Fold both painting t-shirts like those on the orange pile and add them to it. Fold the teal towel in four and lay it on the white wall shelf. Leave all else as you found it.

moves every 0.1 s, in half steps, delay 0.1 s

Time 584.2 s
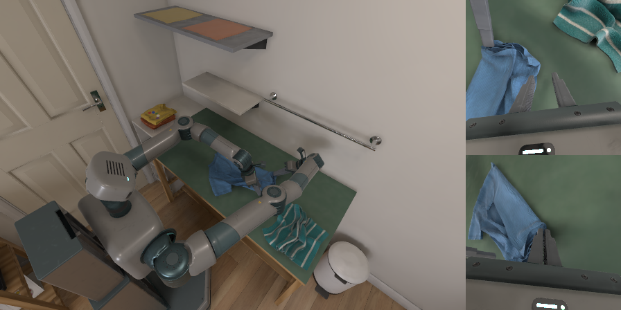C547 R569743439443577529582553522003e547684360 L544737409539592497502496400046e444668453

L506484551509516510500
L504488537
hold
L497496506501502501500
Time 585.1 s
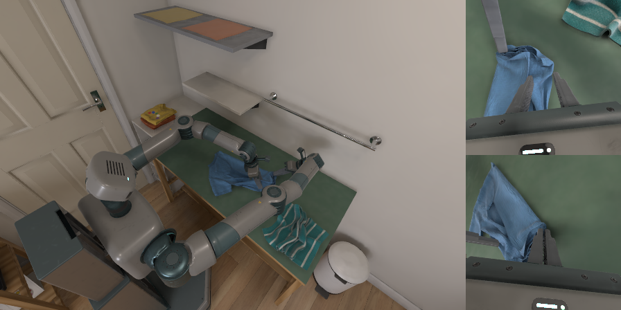C547 R569743439443577529582553522003e547684360 L545735416534594498494500400046e445667452

L487528506501512510496
L487530506501514510500
L490530504
L493530501
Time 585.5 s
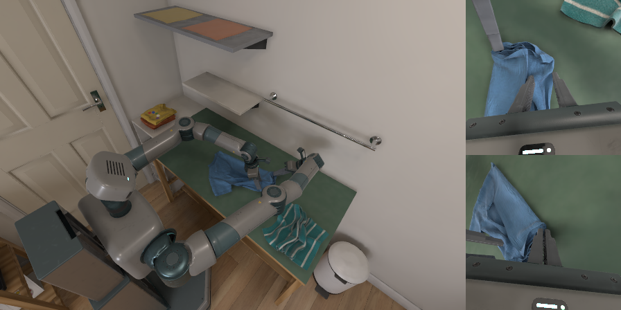C547 R569743439443577529582553522003e547684360 L544740417528596496487500401041e446670452

L496530501
L497528500
L497520500
hold
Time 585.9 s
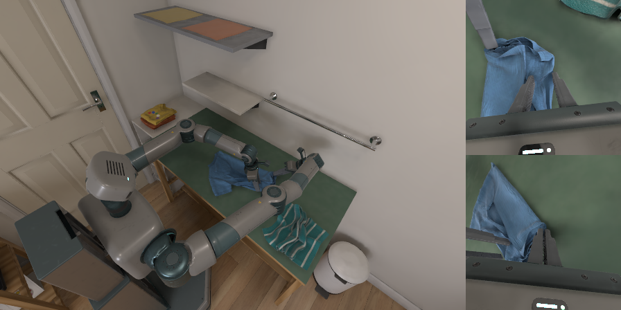C547 R569743439443577529582553522003e547684360 L544745417527596496486500401041e446673452

L497500500500500500500
L497498500500500500490
L497498500500500500490
hold
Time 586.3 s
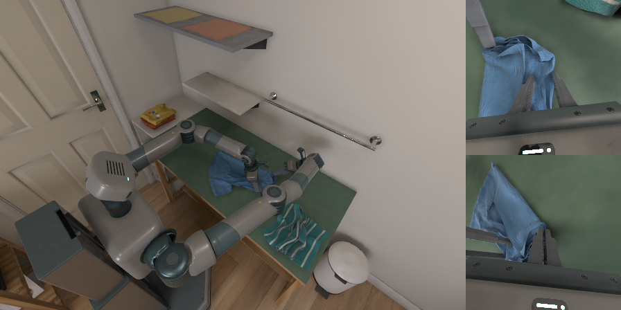C547 R569743439443577529582553522003e547684360 L544746417527596496486500401031e446673452

hold
L497498500500500500494
hold
hold
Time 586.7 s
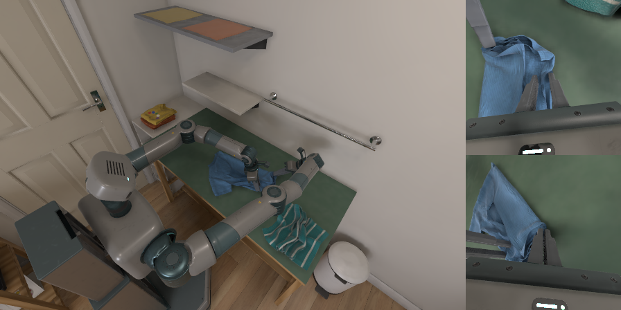C547 R569743439443577529582553522003e547684360 L543746417527596496486500401025e446673452

hold
L499498499500500500492
hold
hold
hold
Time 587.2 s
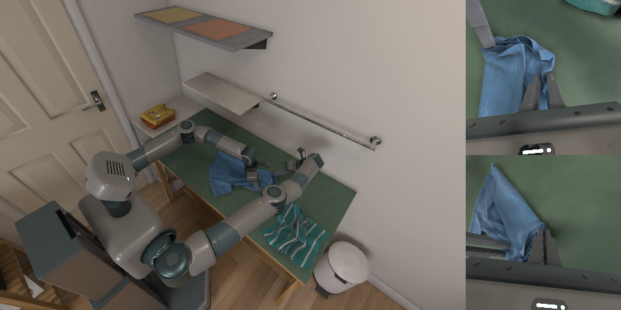C547 R569743439443577529582553522003e547684360 L544746417527596496486500401017e446673451

L497496500500500500493
hold
L497496500500500500495
L497498500500500500495
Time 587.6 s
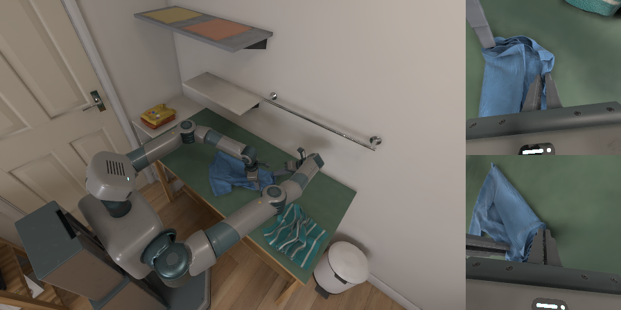C547 R569743439443577529582553522003e547684360 L544746417527596496486500401003e447673451

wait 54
L496498498
hold
hold
hold
L496492493500502494500
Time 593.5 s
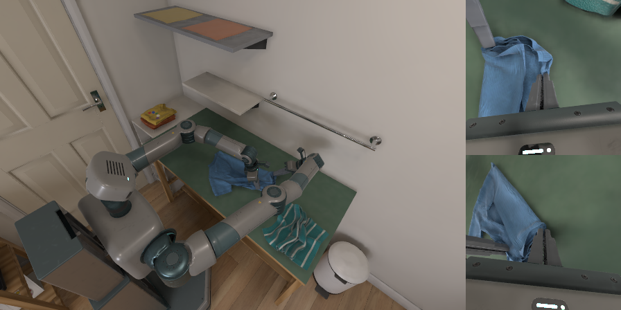C547 R569743439443577529582553522003e547684360 L543746417527596496486500401003e446673451

L497486484499504490500
L495480477498506489500
L496480474498506489500
L496486471498508491500
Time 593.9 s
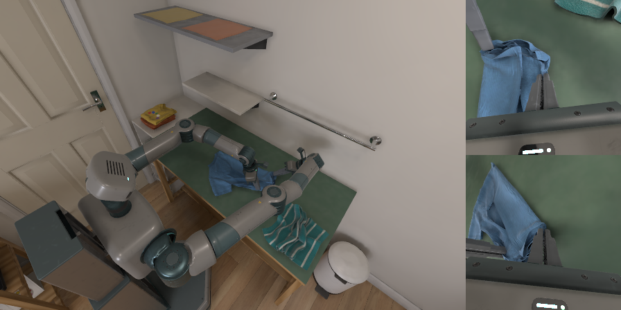C547 R569743439443577529582553522003e547684360 L543744414532595494483500401003e444672453

L495492467499508493500
L493498466497510494500
L493500463497510494500
L493500463497512494500
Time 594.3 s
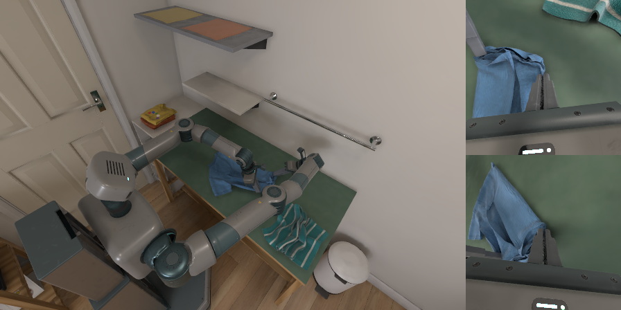C547 R569743439443577529582553522003e547684360 L543743408535593492478500403003e444673454

L493500463497510494500
L492500464497510494500
L491500463497510494500
L491498463499512493500
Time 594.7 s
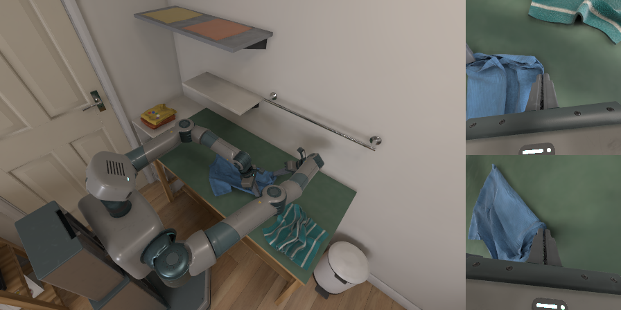C547 R569743439443577529582553522003e547684360 L542743402538592488472499404003e444674454

L492498464499510493500
L494498476499508496500
hold
hold
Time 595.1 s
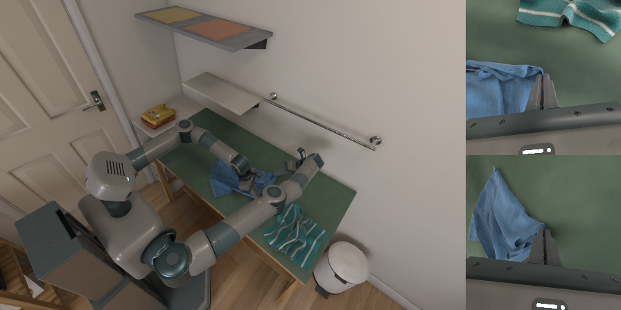C547 R569743439443577529582553522003e547684360 L541743397540591486467500406003e444675454

hold
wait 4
R501498489497502494500 L499498496
R508498482493504490500 L500498494
R517498477491506487500 L502500490
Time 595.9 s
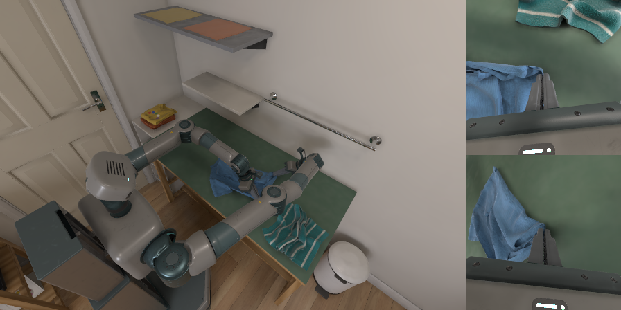C547 R570743439444578528583552521003e549683356 L541744397540591486467500406003e444675454

R518498475489508485500 L502500490
R518500478488506487500 L502500490
R520500477488506487500 L500498492
R518498478488506487500 L502498490
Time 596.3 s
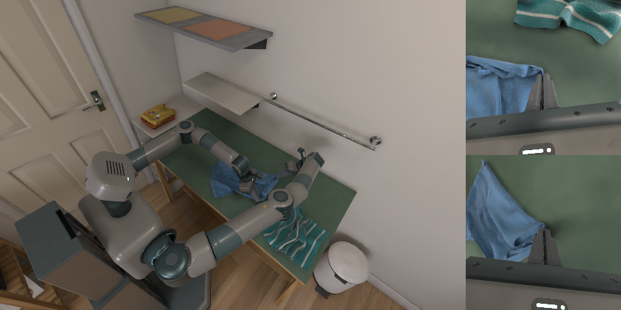C547 R574744435451584525587547515004e552680352 L542744396540591486467500406003e445675453

R518498478489506485500 L500500492
R511498482493504490500
R505498490
hold
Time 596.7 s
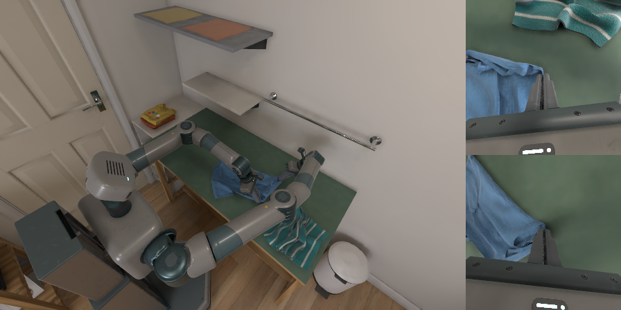C547 R577744432458588522591541510004e554677349 L543744394540591486467500406003e446675452

hold
hold
hold
R495498494 L501500499
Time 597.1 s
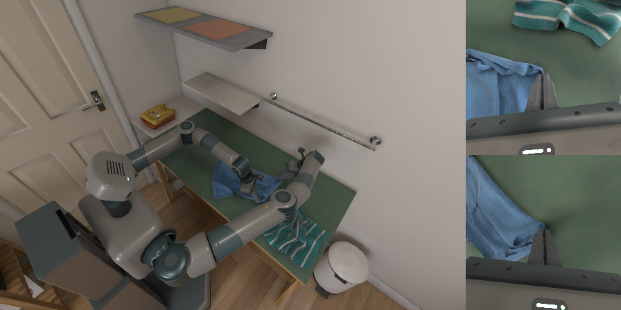C547 R577744432458588521591541510004e554677349 L543744394540591486467500406003e446675452

R495500491 L504502502
R495502488 L507504502
R496504487500500500510 L507504502500500500508
R496502490499500499506
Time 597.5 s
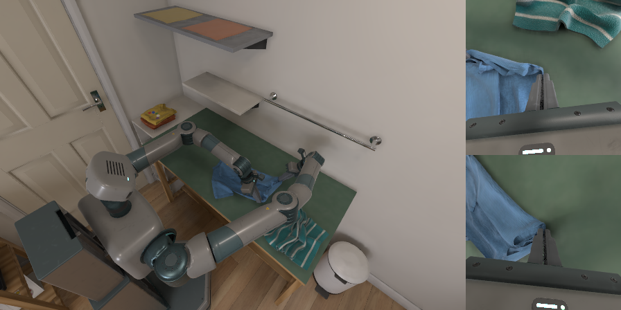C547 R577744430458588522591541510012e555677346 L544745395540591486467500406003e447676451

R497498494499500499507 L501498499500500500519
R499496496
R499494496500500500510 L497496497500500500510
R499496496 L497496497
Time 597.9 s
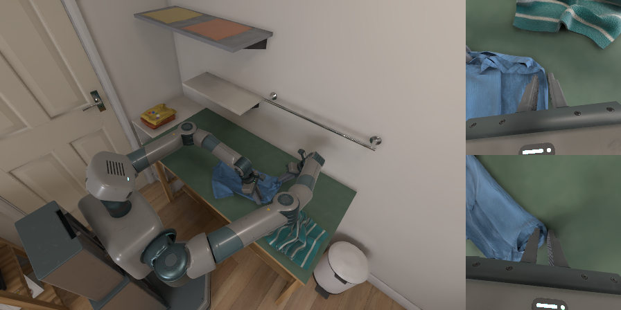C547 R577744429458588521591541510028e555676346 L544745395540591486467500406032e447676451

R500492494 L497492497500498500500
R509478492500496494500 L493474498500494503500
R519458485500492492500 L489456499500492506500
R526444482502488487500 L483440499500488508500
